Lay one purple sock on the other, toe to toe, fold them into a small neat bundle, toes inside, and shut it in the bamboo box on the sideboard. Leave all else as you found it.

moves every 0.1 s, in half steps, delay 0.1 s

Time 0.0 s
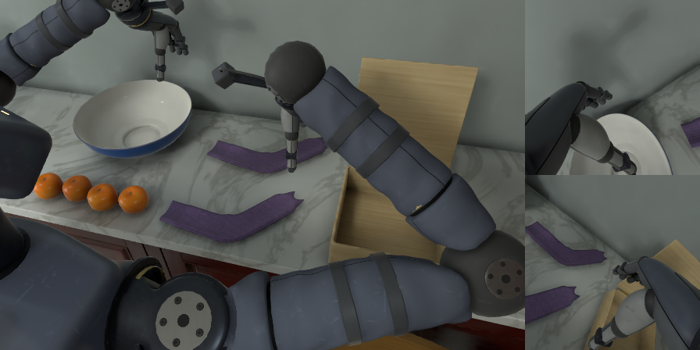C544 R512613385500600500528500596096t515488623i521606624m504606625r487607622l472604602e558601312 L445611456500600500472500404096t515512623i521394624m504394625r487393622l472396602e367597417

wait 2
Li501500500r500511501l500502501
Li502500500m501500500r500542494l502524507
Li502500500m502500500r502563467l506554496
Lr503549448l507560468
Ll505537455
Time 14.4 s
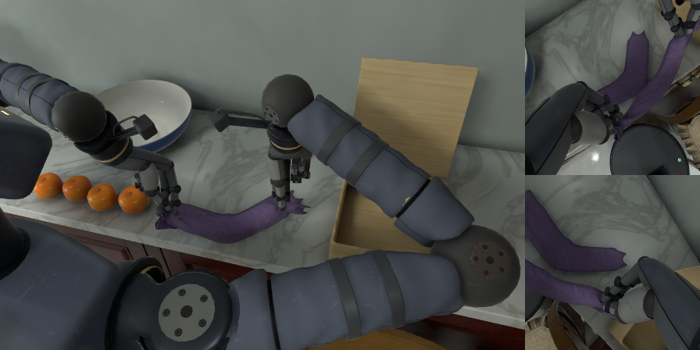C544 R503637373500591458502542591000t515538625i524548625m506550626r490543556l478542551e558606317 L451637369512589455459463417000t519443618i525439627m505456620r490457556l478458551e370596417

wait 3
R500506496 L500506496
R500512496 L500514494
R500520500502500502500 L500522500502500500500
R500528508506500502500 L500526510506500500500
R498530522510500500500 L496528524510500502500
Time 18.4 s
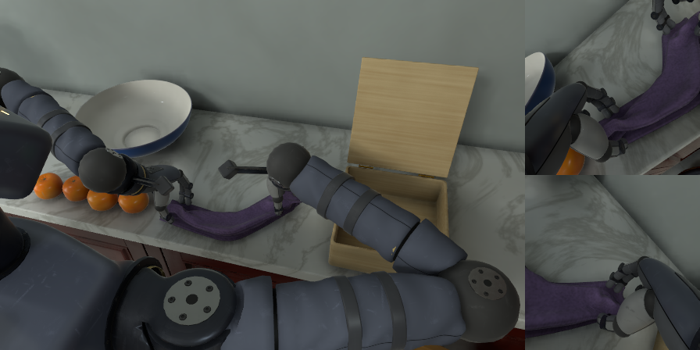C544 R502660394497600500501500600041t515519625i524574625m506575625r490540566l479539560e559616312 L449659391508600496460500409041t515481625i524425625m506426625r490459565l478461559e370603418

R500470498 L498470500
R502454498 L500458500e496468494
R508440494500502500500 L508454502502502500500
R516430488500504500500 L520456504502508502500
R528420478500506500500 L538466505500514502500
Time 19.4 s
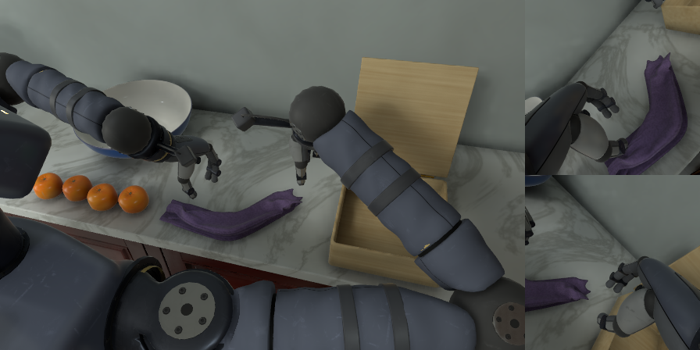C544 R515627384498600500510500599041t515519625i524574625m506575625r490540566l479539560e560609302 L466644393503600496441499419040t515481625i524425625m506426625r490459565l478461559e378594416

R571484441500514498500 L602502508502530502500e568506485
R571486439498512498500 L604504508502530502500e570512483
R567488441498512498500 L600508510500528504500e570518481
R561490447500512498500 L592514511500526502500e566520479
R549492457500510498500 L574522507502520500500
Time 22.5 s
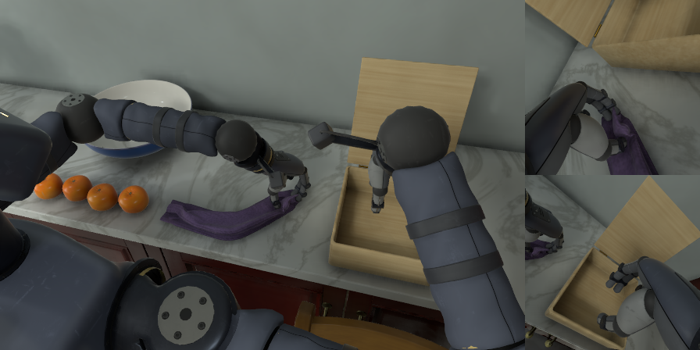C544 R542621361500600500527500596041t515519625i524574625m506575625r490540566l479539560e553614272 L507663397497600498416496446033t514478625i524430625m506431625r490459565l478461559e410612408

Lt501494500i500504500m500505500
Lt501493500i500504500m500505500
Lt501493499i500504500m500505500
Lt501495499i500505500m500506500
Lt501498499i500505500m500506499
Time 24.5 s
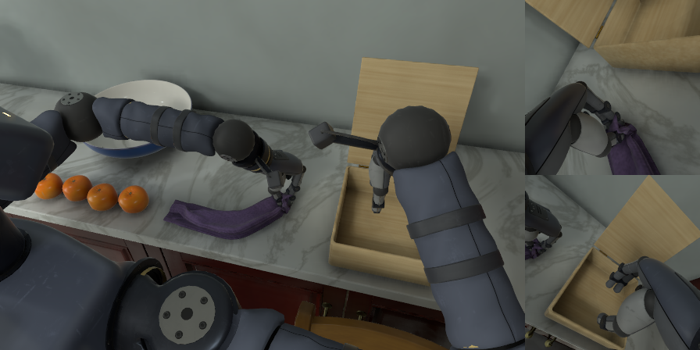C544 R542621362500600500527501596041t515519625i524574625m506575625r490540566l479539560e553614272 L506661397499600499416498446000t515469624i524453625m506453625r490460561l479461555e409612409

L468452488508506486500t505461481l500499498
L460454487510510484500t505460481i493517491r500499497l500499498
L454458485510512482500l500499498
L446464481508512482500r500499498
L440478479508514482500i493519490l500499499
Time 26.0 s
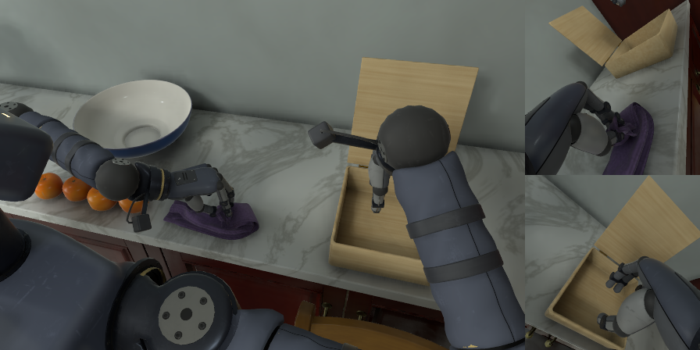C544 R542621362500600500527500596041t515519625i524574625m506575625r490540566l479539560e553614272 L475656385540591512413542473000t515468624i524452625m506453626r490457556l478458551e367622418

hold
hold
L498500500t504465484i495516492m498515489
L496500500t502483493i499499499m499499496r500501502l501502502
L492500500t500505500i501483502m500483501r500502507l500501505
L490500500t500514501i502476500m500480500r500502509l500502505
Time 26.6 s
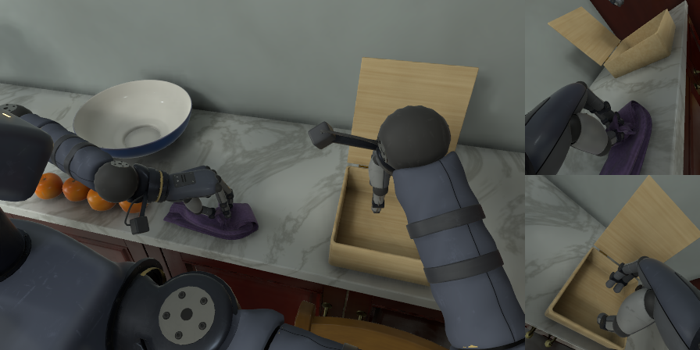C544 R542621362500600500527501596041t515519625i524574625m506575625r490540566l479539560e553614272 L474657385541591512413542474001t515467624i523450625m506451625r490458557l478459551e366623418

L490500498t499519502i500477499m500477500
L490496498500500502500t500511501i499488499m500487500l500500502
L492488500498500506500t500503500l501500502
L494478500496500510500r500500501
L494464500496500514500i500501500l500500502e510438504
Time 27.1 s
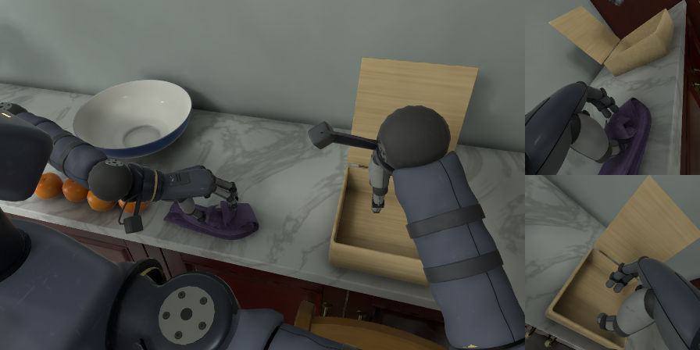C544 R542621362500600500527501596041t515519625i524574625m506575625r490540566l479539560e553614272 L472656385539591512412541474041t515481625i523425625m506425626r490460565l478461557e364621418

Re500500498 L494456500496502518500m500501500l500500502e508424502
L484460506496512520500e486424496
L474470512496522520500e464436493
L458480523498534518500e438452489
L446490529498544518500e432468485
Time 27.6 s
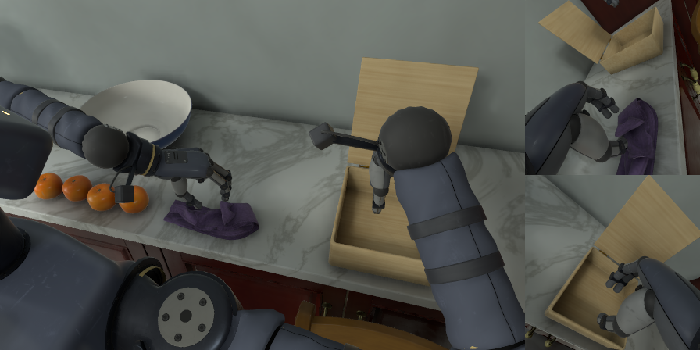C544 R542621361500600500527500596041t515519625i524574625m506575625r490540566l479539560e553614272 L468647386524597506405525480040t515481624i523426625m506426626r490460566l479461560e361604418

L444496531498548514500
L448502529500548512500
L454516525500540512500
L462526519500532510500
L474526512500522506500
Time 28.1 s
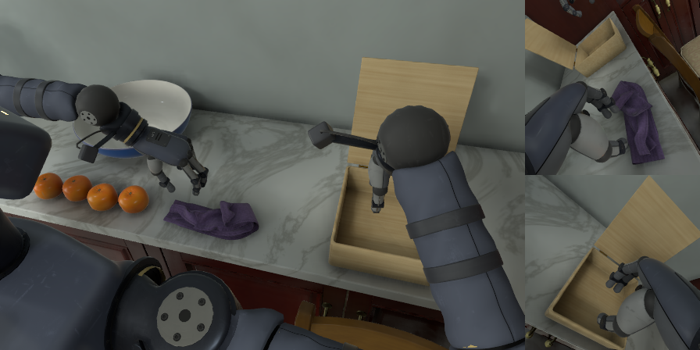C544 R542621362500600500527500596041t515519625i524574625m506575625r490540566l479539560e553615272 L453647393512599499403512520040t515481624i523426625m506426626r490460566l479461560e346602415

L484520506500512504500
L492510502
hold
hold
hold
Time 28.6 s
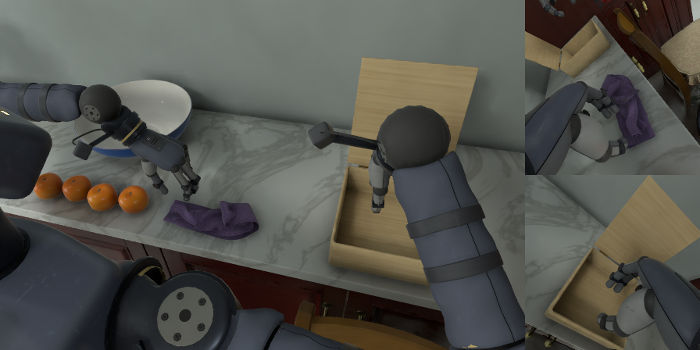C544 R542621362500600500527501596041t515519625i524574625m506575625r490540566l479539560e553615272 L449651395508600497405509530040t515481624i523426625m506426626r490460566l479461560e344606415

L498508498
L496516494
L494526490
L492534486e494506498
L492534486
L494530490
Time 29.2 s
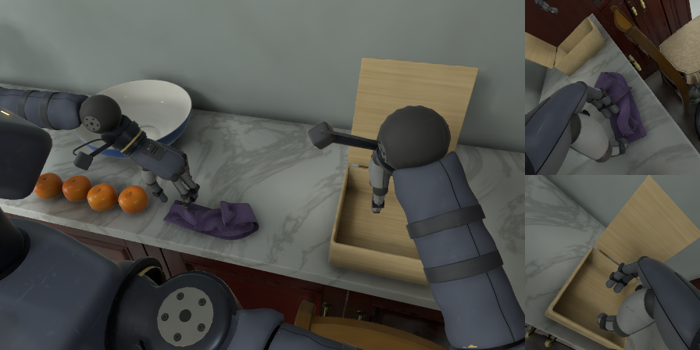C544 R542621362500600500527501596041t515519625i524574625m506575625r490540566l479539560e553615272 L448657393508600497405508530040t515481624i523426625m506426626r490460566l479461560e343608414

L498526496
L500520500
L500514500
L500510500
L498510500m500499500
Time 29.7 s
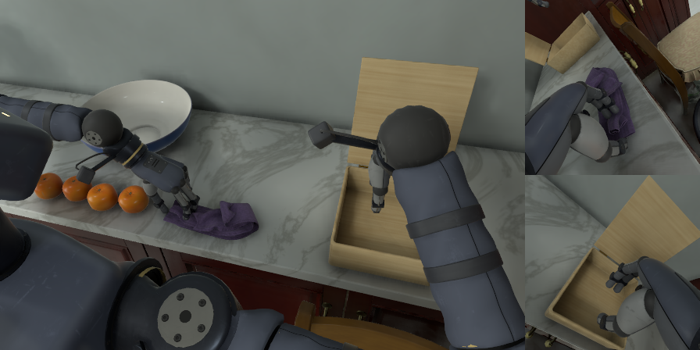C544 R542621362500600500527500596041t515519625i524574625m506575625r490540566l479539560e553615272 L447662392508600498405509530040t515481624i523426625m506426625r490460566l479461560e343611414

hold
Li501500500
hold
Lm501499500
Rt500496500i500504500m500504500 Lt500496500i500504500m500504500
Rt500487500i500513500m500512500 Lt500495500i500505500
Rt500480500i500520500m500520500 Lm500505500
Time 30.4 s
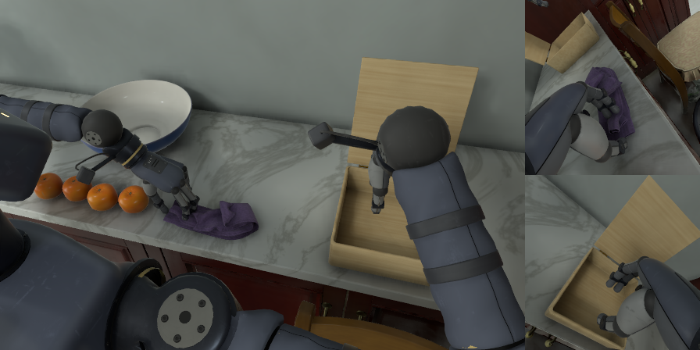C544 R542621361500600500527500596045t515517625i524577625m507577625r490540566l479539560e553615272 L447662392508600498405508530038t515480624i524428625m506427625r490460566l479461560e343611414

Rt500476499i500524500m500524500 Lt500495500i500505500m500505500
Rt500481498i500518499m500519500 Lt500495500i500505500m500504500
Rt500489498 Lt500494500i500505500m500504500
Li500505500m500504500
Lt500493500i500505500m500504501
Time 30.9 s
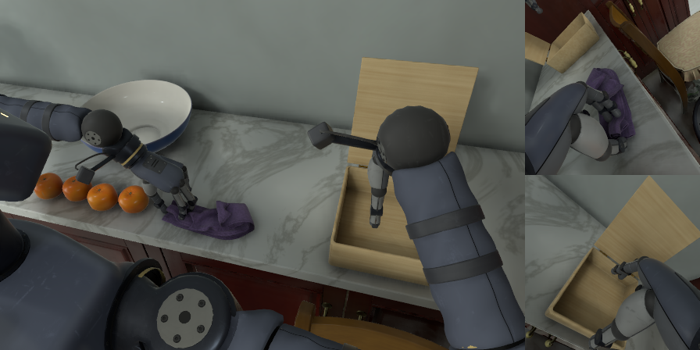C544 R542621361500600500527500596096t515489623i524605625m507605625r490540566l479539560e553615272 L447662392508600498405508530030t515479625i524435625m506434625r490460566l479461560e343611414

Ri500501500 Lt500493500i499506500m500504501
Lt500492499i499506500m500505500
L500510500t500492499i500506500m500505500
Lt500493499i500507499m500505500
Lt500495500i500507499m500505500
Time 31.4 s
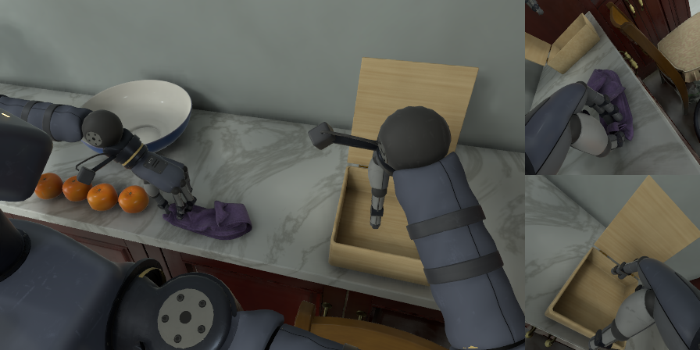C544 R542621361500600500527500596096t515488623i524604625m507606625r490540566l479539560e553615272 L447662392509600498405509530014t515470624i524442626m506440625r490460566l479461560e343611414

Lt500496500i500506499m500505500
Lt500495500i500506500m500504500
Lt500494500i500505500m500504501
Lt500494500i499506499m500499501
Lt500492499m500499500
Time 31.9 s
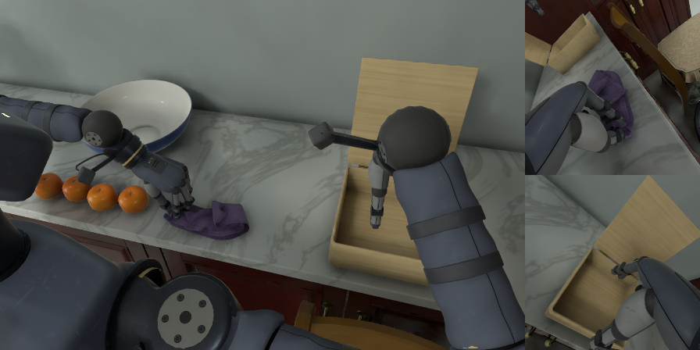C544 R542621361500600500527500596096t515488623i524604625m507606625r490540566l479539560e553615272 L447662392509600498405509530004t515466625i525449626m506445625r490460566l479461560e343611414

Lt501488496i498506498m500505498r500500499l500500499
Lt503474490i496512495m499513495r500500497l500500498
Lt505462481i493518491m498518491l501500497
Lt505459478i492519490m498518490r500500497
Lr500500497l501499497
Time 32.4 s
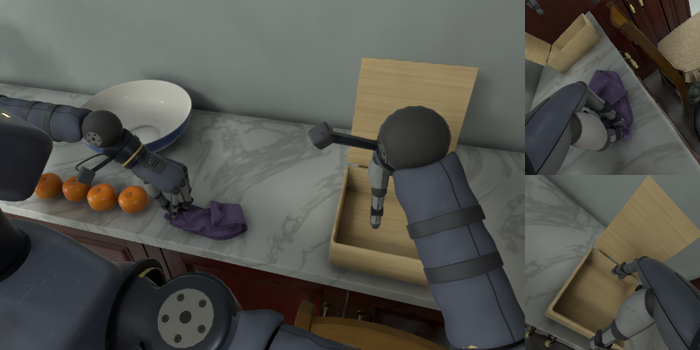C544 R542621361500600500527500596096t515488623i524604625m507606625r490540566l479539560e553615272 L447663392509600498405509530000t515464625i525452625m507449624r490460564l479461557e343611414

L500500500500500504500r500500497
L504490500500500506500i492519490r500500497l500500498
L514474500502498508500r500500497l500500498
L522458496504498512500l500500498
L530450494506496516500r500499498l500499498
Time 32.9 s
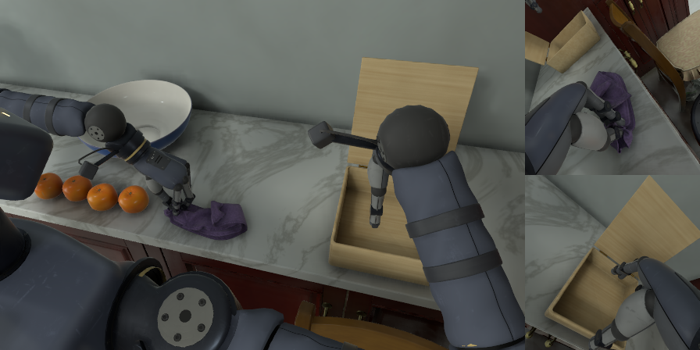C544 R542621362500600499527501596096t515488623i524604625m507606625r490540566l479539560e553615272 L449659392504600499405504529000t514463624i525452625m506449624r491460559l479460554e346608415

L540450493506492518500l500499498
L548454493506492520500r499499498e580438501
L554458493506492520500r499499499l500499499e588440495
L560472491506490522500e596448489
L562486489504488524500r500498499e602460482
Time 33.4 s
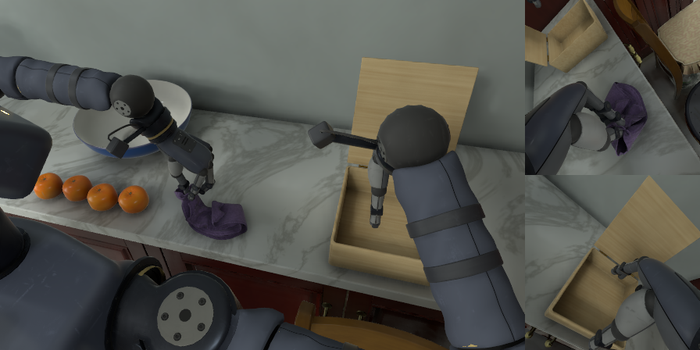C544 R542621362500600500527501596096t515488623i524604625m507606625r490540566l479539560e553614272 L461646390485599503404485523000t514463624i525452625m506449624r490459557l478459551e365593416

L564500489504488524500e604472478
L564512491506490522500e602484474
L556522493504492518500e588494475
L546526493502492516500e572504477
L538526495502492512500e558522485
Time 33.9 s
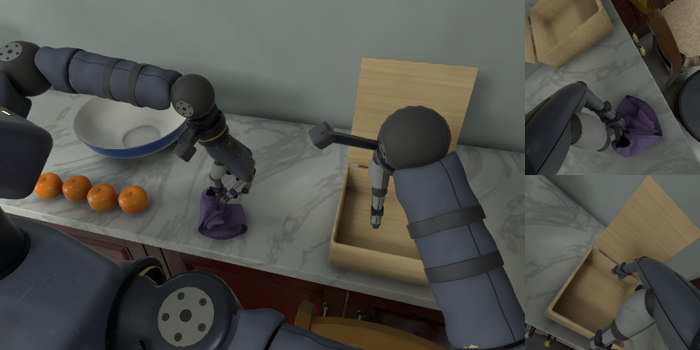C544 R542621362500600500527501596096t515488623i524604625m507606625r490540566l479539560e553614272 L477648388464593504407464513000t514463624i525452625m506449624r490457556l478458551e393587411

L530526496502494508500e546538493
L520520498502498506500e530530496
L512514500502498504500e518522498
L506506498
hold
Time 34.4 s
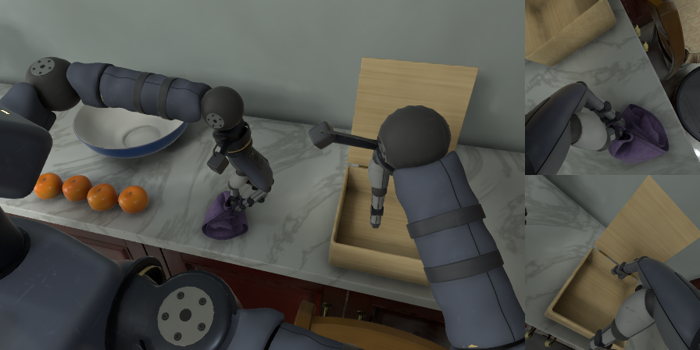C544 R542621362500600500527501596096t515488623i524604625m507606625r490540566l479539560e553614272 L483654387457590504410457508000t514463624i525452625m506449624r490457556l478458551e404594408

hold
hold
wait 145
L500500496500504500500
L500500492500508500500
L498502484500512500500
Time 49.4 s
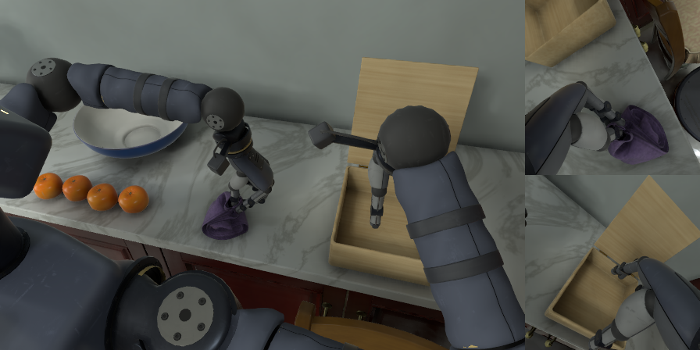C544 R542621362500600500527501596096t515488623i524604625m507606625r490540566l479539560e553614272 L483654387458591504410458509000t514463624i525452625m506449624r490457556l478458551e405594408

L496504478500514500500
L498504482500512500500
L500502488500508500500
L500502494
L498502498500502500500
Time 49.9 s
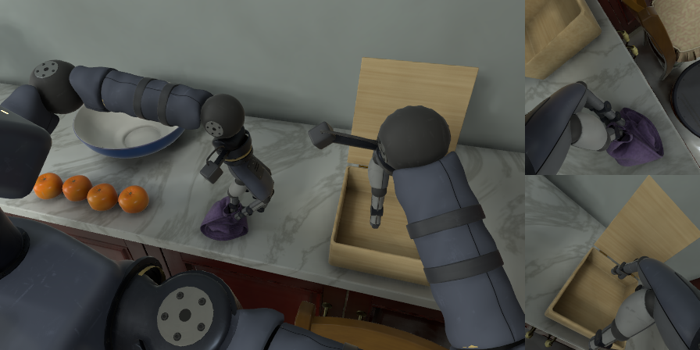C544 R542621362500600500527501596096t515488623i524604625m507606625r490540566l479539560e553614272 L482655383458591509411457518000t514463624i525452625m506449624r490457556l478458551e406595408

L498500500
hold
hold
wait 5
L502500498t506461479
R498500500 L504500498t504473488i496509496m499508495r500501502l500501501
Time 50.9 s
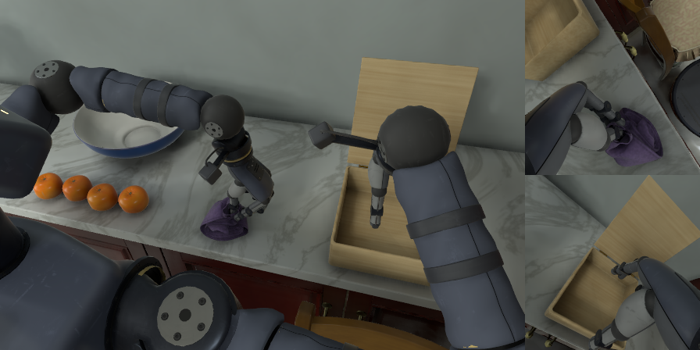C544 R542621362500600500527501596096t515488623i524604625m507606625r490540566l479539560e553614272 L482655383458591509412457519000t514463624i525452625m506449624r490457556l478458551e406595408

R496500500 L506500498t502498498i500491501m500490500r500501504l501502505
R496500502 L508500498t501517500i500476501m501479501r500503507
R496500502 L510498498t501521500i501476500m501478501r500502507l501501506
R494500502500498500500 L510496498498500498500i499482499r500501505
R490502502 L508486498498500492500t500507500i499493499m500495500r500500502l500501502
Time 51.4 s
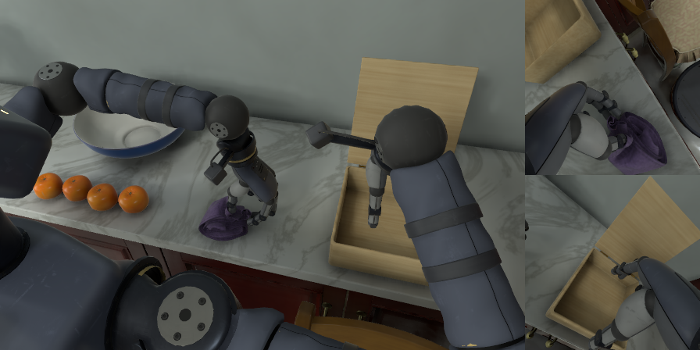C544 R541621362500600500527501596096t515488623i524604625m507606625r490540566l479539560e553614272 L485654382459591509411458519035t515478624i525429626m506427625r490460564l479461558e407595407

R486502504500498500500 L504472498498500488500t500501500i499499500r500500501l500500501
R480502506500496500500 L500458500496500484500m500501500r500500501l500500501
R474504510500494500500 L492452504496498480500
R458508517498490500500 L470452512498494480500e438478521
R440510523496486500500 L448454523498488482500e418478525
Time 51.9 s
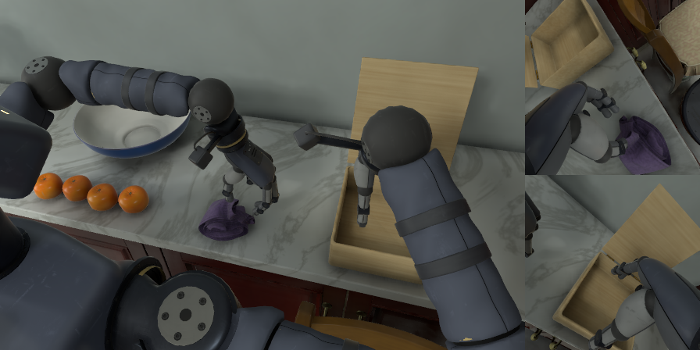C544 R536623364500600499523501597096t515488623i524604625m507606625r490540566l479539560e554614274 L485645382472596506406471519040t515481624i524426626m506425625r490460566l479461560e402594409

R422512529496484500500 L427458535498484486500e400480526
R411514533496482500500 L409460543498482488500
R405516535496480500500 L403460544500480488500
R405518535496478500500 L403462544500480490500
R407518533498478500500 L405462543500480490500
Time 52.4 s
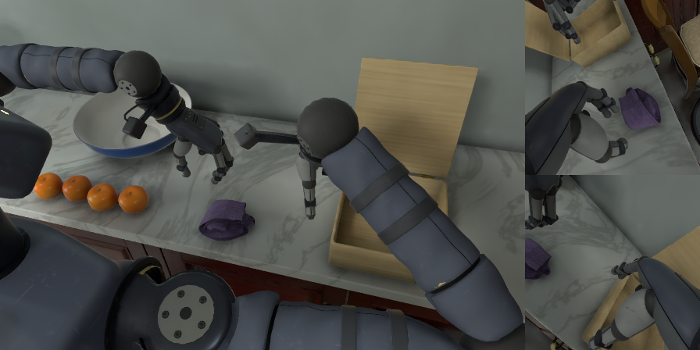C544 R513627372501600495506505600096t515488623i524604625m507606625r490540566l479539560e558610290 L463634392485599502401485503040t515481624i524426626m506426625r490460566l479461560e373589415

R409518533498480500500 L405462543500480490500e380500486
R411520533496480502500e498480598 L407464541500482490500e384502478
R414524531496482502500 L413470539498482490500e396510474
R426532527498484500500 L427480533500484492500
R436540523498486500500 L438488527500488494500
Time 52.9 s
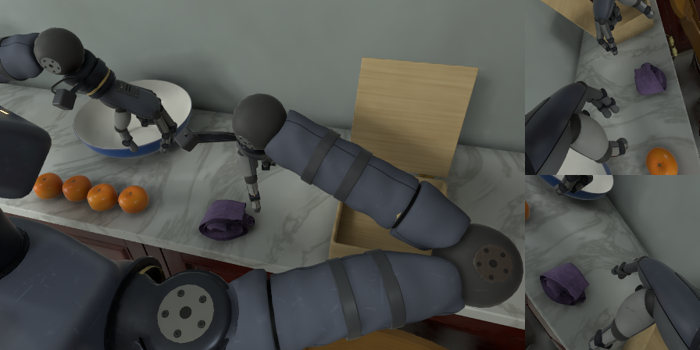C544 R488633380502600492487508599096t515488623i524604625m507606625r490540566l479539560e558605317 L438625403495600500401495485040t515481624i524426626m506426625r490460566l479461560e341590410

R446544521498488502500 L450496523500490496500
R452542517498490502500 L458500521500490496500
R466532513498492500500 L468500516500492496500
R478520508500494500500 L478500510
R490510502
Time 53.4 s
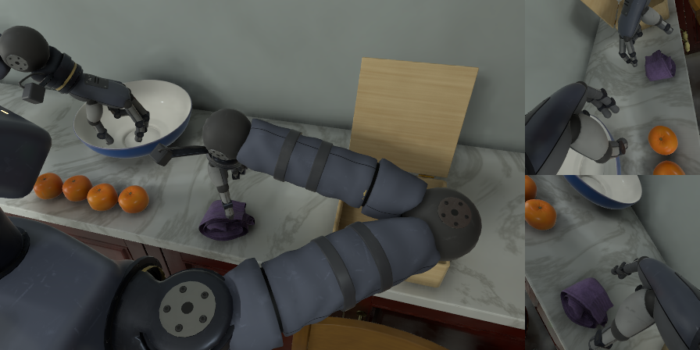C544 R476643385502599490477510597096t515488623i524604625m507606625r490540566l479539560e554607334 L426624408500600500403500476040t515481624i524426626m506426625r490460566l479461560e325595404

R498504500
hold
L500500500
hold
hold
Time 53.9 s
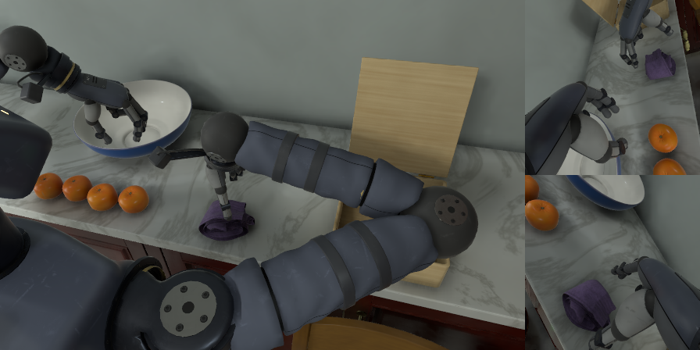C544 R475644385502600491476510597096t515488623i524604625m507606625r490540566l479539560e554608335 L425624408500600500403500477040t515481624i524426626m506426625r490460566l479461560e324596403

hold
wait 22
R500508500
R498520500
R498534502
R496544502
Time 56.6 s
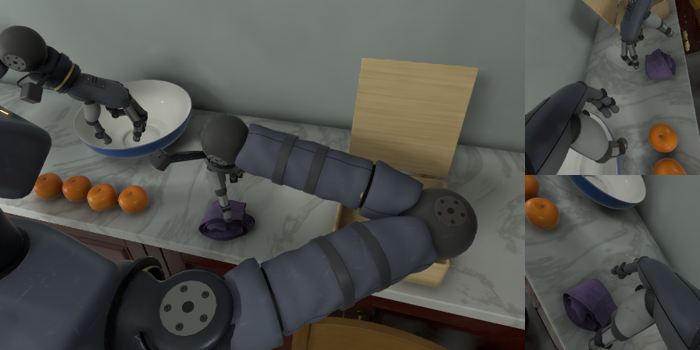C544 R475646385502600491476510597096t515488623i524604625m507606625r490540566l479539560e554609335 L425624408500600500403500477040t515481624i524426626m506426625r490460566l479461560e324596403

R498546500
R498544500
R500540500e502512498
R500536500
R500526500
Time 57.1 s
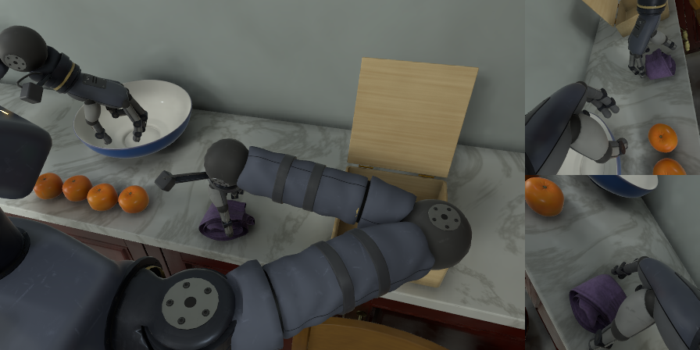C544 R474658385502600490476510597096t515488623i524604625m507606625r490540566l479539560e554614335 L425624408500600500403500477040t515481624i524426626m506426625r490460566l479461560e324596403

R500516500
R500508500
hold
Rm500501500
hold
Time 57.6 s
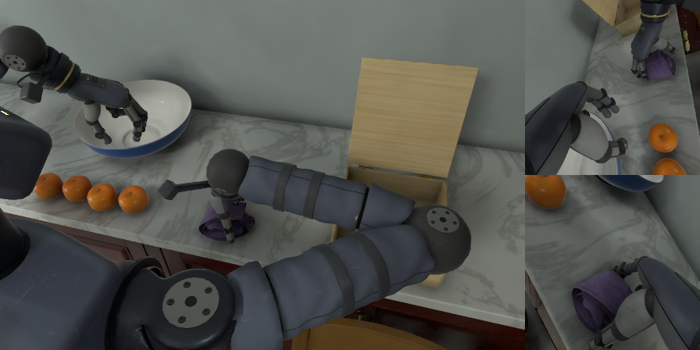C544 R474662385502600491476509597096t515488623i524604625m506606625r490540566l479539560e554616335 L425624408500600500403500477040t515481624i524426626m506426625r490460566l479461560e324596403

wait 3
Rt500509501i500496500m500496500
Rt500517501i500488500m500488500
Rt500516501i500490500m500488500
Rt500513500i500493499m500488500
Rt500514500i500491499m500488500
Rt500514500i500489500m500488500
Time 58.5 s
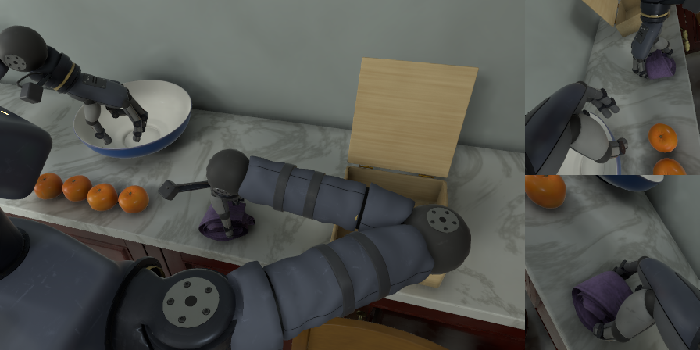C544 R474662385502600491476510597071t515506624i524592626m506593625r490540566l479539560e554616335 L425624408500600500403500477040t515481624i524426626m506426625r490460566l479461560e325596403

Rt500506500i500488500m500488500
Rt500503500i500489500m500489500
Rt500502500i500495500m500495500
Ri500495500m500496500
Rt500499500i500499500m500499500
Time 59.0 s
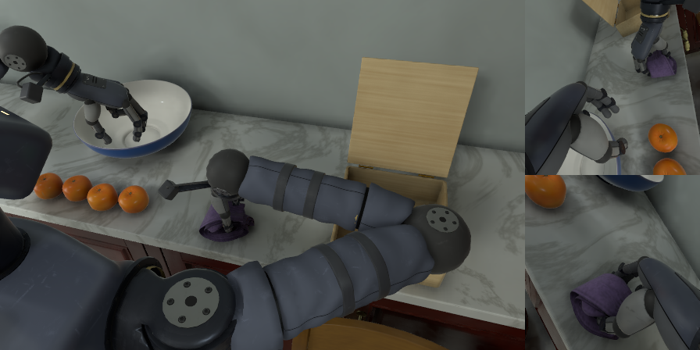C544 R474662385502600491476510597043t515518624i524576625m506575625r490540566l479539560e554616335 L425624408500600500403500477040t515481624i524426626m506426625r490460566l479461560e325596403

Rt501513498i499492499m500492498r500500498l500500499
Rt502526493i499486497m499487496r500500497l500500497
Rt502527493i499486497m499487496r500500497
R500498500t501512497m500493499r500500497l501500497
R500494500t500499501i500498500m500498501r500500497
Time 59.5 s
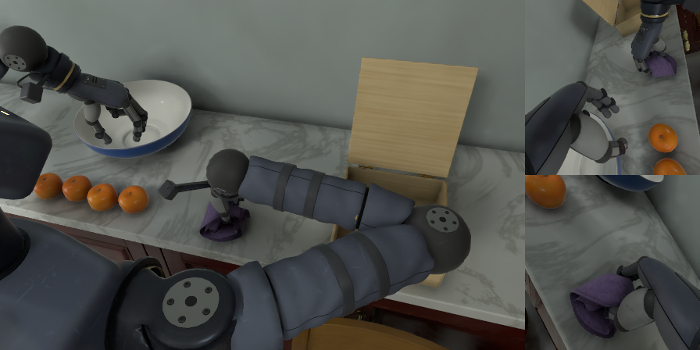C544 R474662385502600491476510597007t516541619i523562623m506562622r490540563l479539557e554616335 L425624408500600500403500477040t515481624i524426626m506426625r490460566l479461560e325596403

R500490500t500495503i500499501m500499502r500500497l501501498
R500478500t499494502m500500501r500500497l500500498
R500462498t499496502l500500498
R500444500t500497501i500499501m500500501r500501498l500501498
R500432500t500498501i501500501r499502500l500501500
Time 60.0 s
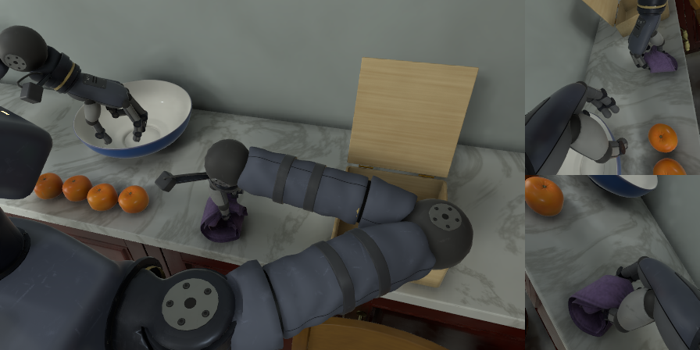C544 R474655385502600491476510597014t515533623i523562624m506562624r490540559l479540553e554614335 L425624408500600500403500477040t515481624i524426626m506426625r490460566l479461560e325596403

R500428500t500498501r499501501l500500501
R500432500r500500503l500499503
R498448500r500500503
R500466500l501500502
R500484500r500500502l501500502
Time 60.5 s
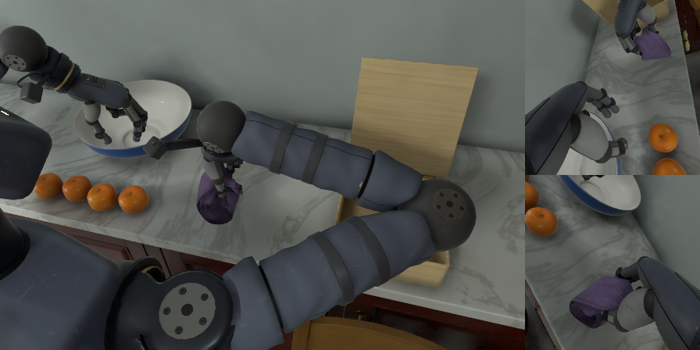C544 R474639385502600491476509597016t515531624i524562625m506562625r490541562l478540556e553605336 L425624408500600500403500477040t515481624i524426626m506426625r490460566l479461560e325596403

hold
Rr500500502
Rl500500501
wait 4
R516498498500502500500
R536494493502506500500
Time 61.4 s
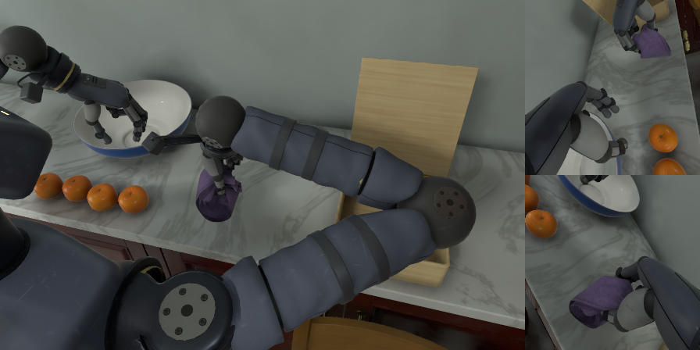C544 R474637385502600491476510597016t515530624i524562625m506562625r490541564l479540558e553605337 L425624408500600500403500477040t515481624i524426626m506426625r490460566l479461560e325596403

R564490489504512500500e523502428
R588486487504516500500 L500498498
R602486484504516500500
R608490484504516500500
R608494484504516500500
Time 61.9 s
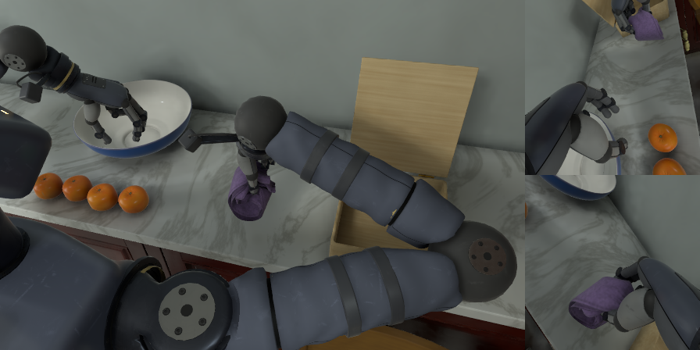C544 R493635383501600493487507599016t515530624i524562625m506562625r490541564l479540558e559607316 L425624408500600500403500477040t515481624i524426626m506426625r490460566l479461560e324596403

R608498484504514500500
R608500484502512500500
R608502484502512498500 L500500500
R608502484504514498500
R610502484504514500500
